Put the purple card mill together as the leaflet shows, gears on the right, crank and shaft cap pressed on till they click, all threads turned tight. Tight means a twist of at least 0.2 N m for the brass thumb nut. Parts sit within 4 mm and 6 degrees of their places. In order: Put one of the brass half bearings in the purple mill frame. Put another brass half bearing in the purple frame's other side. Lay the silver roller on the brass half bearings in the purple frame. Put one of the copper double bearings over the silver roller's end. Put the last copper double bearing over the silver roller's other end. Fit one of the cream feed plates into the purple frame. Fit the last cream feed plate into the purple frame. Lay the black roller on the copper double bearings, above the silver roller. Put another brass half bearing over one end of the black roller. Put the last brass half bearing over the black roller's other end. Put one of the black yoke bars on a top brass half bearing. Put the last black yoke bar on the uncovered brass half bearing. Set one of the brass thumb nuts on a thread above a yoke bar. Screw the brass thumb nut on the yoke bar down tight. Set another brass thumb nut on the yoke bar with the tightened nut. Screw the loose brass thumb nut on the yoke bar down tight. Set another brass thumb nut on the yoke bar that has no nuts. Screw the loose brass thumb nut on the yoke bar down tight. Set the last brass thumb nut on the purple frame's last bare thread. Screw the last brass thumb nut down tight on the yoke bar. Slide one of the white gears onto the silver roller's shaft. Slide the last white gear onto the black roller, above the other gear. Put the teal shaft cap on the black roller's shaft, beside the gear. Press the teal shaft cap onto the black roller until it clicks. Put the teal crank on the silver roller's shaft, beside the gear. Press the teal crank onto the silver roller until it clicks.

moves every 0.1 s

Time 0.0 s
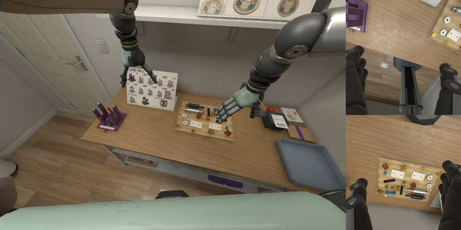C550 R566599327500600499400500497126t500425645i523574647m500574647r477574647e617505277 L459585369500600500600500504126t500576645i523426647m500426647r477426647e423503302 E497551

R499499499 L499499498
Ri500503499r500503499
Ri500511495r500511495
Ri500517491r500517491
Ri500519489r500519489
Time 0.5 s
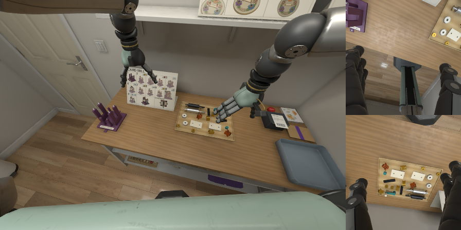C550 R566599327500600499400500497126t500425645i523585641m500574647r477585641e617505277 L459585369500600499600500504126t500576645i523426647m500426647r477426647e423503302 E497551

R499499498i500517489r500517489
Ri500512491r500512491
Ri500509493r500509493
hold
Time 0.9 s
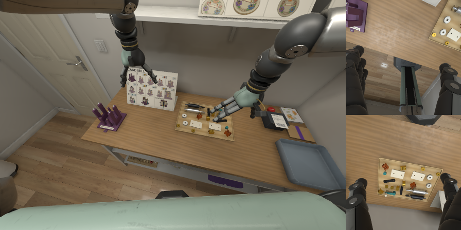C550 R566599327500600499400500497126t500424645i523601630m500574647r477601630e617505277 L459585369500600499600500504126t500576645i523426647m500426647r477426647e423503302 E497551

hold
Rt500504500m500496500 L494500497
Rt500507500m500493500 L487500495
Rt500510500m500490500 L478499492
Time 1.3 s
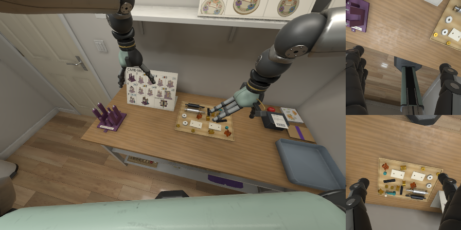C550 R566599327500600499400500497121t500429645i523603629m500568647r477603629e617505277 L455585368500600500600500504126t500576645i523426647m500426647r477426647e421503301 E497551

Rt500511500m500490500 L471499490
Rt500510500m500490500 L472500490
Rt500508500m500489500 L477500492
Rt500506499m500489499 L487499495
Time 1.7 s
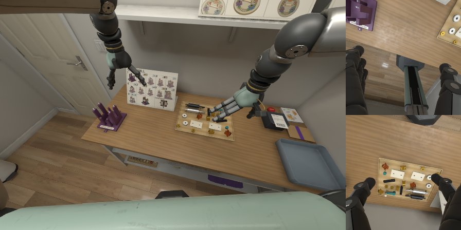C550 R566599327500600499400500497097t500440646i523603629m500555647r477603629e617505277 L445585365500600500600500504126t500576645i523426647m500426647r477426647e412502298 E497551

Rt500506499m500489499
Rt500506500m500490500 L500499499
Rt500507500m500489500
Rt500508500m500489500
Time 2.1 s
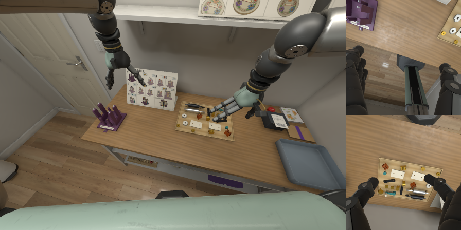C550 R566599327500600499400500497079t500446645i523603629m500543646r477603629e617505277 L444585365500600499600500504126t500576645i523426647m500426647r477426647e411502297 E497551

Rt500509500m500488500
Rt500509499m500488500
R498498497t500509500m500488500 L498499497
Rt500509500m500495500 L498499496
